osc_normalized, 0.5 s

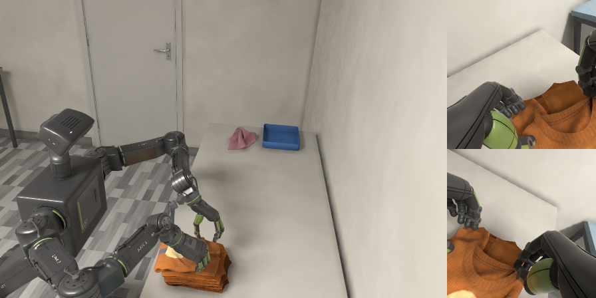R 500 -94 900, -1 24 -97, 100 1 -1, 0, tips 16 48 120, 21 56 124, 4 57 124, -12 55 121, -28 56 109. L 514 32 893, -1 -24 -97, -100 -1 1, 44, tips 15 -18 125, 21 -76 125, 4 -77 125, -12 -77 122, -28 -79 110. Base. Camera 671 -1021 1827, -9 88 -47, 99 12 4

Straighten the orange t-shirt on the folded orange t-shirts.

[-0.008, -0.003, 0.023, 0.000, 0.000, 0.000, 1.00, 0.000, 0.000, 0.000, 0.000, 0.000, 0.000, 0.000, 0.000, 0.000, 0.000, 0.000, 0.000, 0.000, 0.000, 0.000, 0.001, -0.014, 0.012, 0.000, 0.085, 0.000, 0.06, 0.000, 0.000, 0.000, 0.000, 0.000, 0.000, 0.000, 0.000, 0.000, 0.000, 0.000, 0.000, 0.000, 0.000, 0.000, 0.000, 0.000, 0.000]
